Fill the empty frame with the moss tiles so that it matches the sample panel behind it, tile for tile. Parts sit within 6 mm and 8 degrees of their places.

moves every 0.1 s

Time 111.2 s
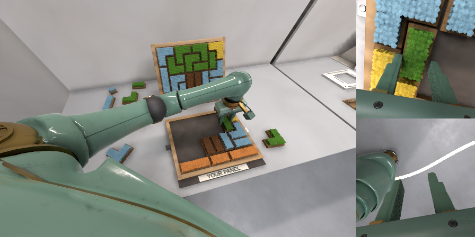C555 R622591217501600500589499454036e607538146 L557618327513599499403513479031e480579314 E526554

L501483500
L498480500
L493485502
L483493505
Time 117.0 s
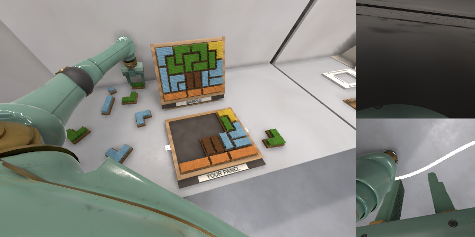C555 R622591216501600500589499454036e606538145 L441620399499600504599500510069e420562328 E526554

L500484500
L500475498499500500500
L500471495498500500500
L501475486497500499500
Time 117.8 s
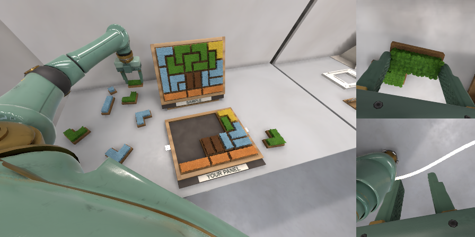C555 R622591216501600500589499454036e606538145 L444607383500600502599500511069e404557321 E526554

L514501439498498499500
L517501439
L520500440499499499500
L528501444499499500500
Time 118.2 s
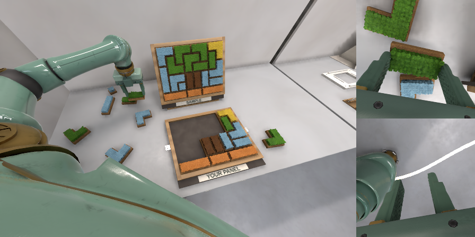C555 R622591216501600500589499454036e606538146 L450607358500600502599499513069e392554313 E526554

L537501449499499500500
L544500455499499500500
L548500461
L552500468500499500500
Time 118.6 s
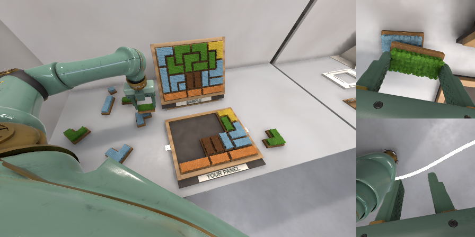C555 R622591216501600499589499454036e606538146 L467607339500600501599500515069e398556317 E526554

L556500476
L560500486500499499500e554515525
L561500493501498499500e558512522
L562499495e561508519
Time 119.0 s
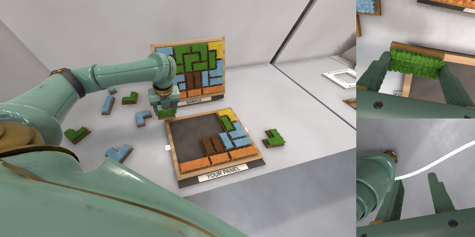C555 R622591217501600499589499454036e606538146 L491607332499600502599501517069e420562327 E526554

L562499494501499500500e561504514
L561499491501499500500e561502509
L561499487501498499500e560501504
L559501482e557501499
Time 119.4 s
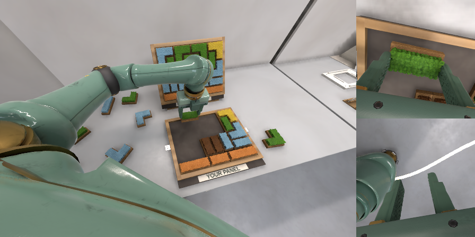C555 R622591217501600499589499454036e606538146 L517607328498600503598501519069e446563331 E526554

L557502479500499499500e557501494
L550503478501499499500e550502490
L542505479501498499500e541503488
L529504485e528503490
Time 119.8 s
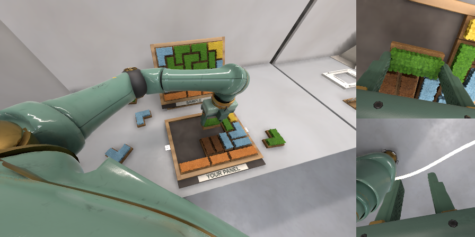C555 R622591217501600499589499454036e606538146 L538608318498600504598501521069e468563328 E526554

L518503491
L507502496
hold
hold
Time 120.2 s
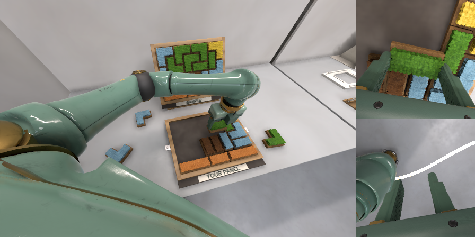C555 R622591217501600500589499454036e606538146 L543609316499600504598500522069e472564326 E526554

L500500500
hold
L500504500
L499508500
